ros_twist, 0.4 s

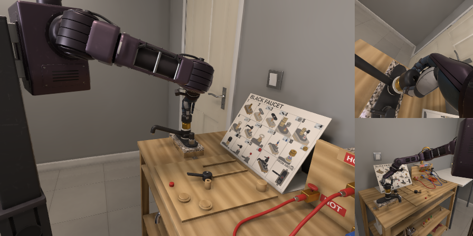R 564 -33 165, -1 -1 -100, 53 85 -1, 43, tips 12 13 105, 17 68 105, 3 69 105, -10 63 102, -23 64 92. Base. Camera -127 -720 474, 64 70 -31, 74 -67 3

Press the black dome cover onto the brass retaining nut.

twist: {linear: {x: -0.002, y: 0.001, z: -0.022}, angular: {x: -0.02, y: -0.01, z: 0.00}}
gripper: {position: 0.028}
thumb: {thumb_x: 0.000, thumb_y: 0.000, thumb_z: 0.000}
index: {index_x: 0.000, index_y: 0.000, index_z: 0.000}
middle: {middle_x: 0.000, middle_y: 0.000, middle_z: 0.000}
ring: {ring_x: 0.000, ring_y: 0.000, ring_z: 0.000}
little: {little_x: 0.000, little_y: 0.000, little_z: 0.000}
cmd_vel: {linear: {x: 0.000, y: 0.000}, angular: {z: 0.000}}
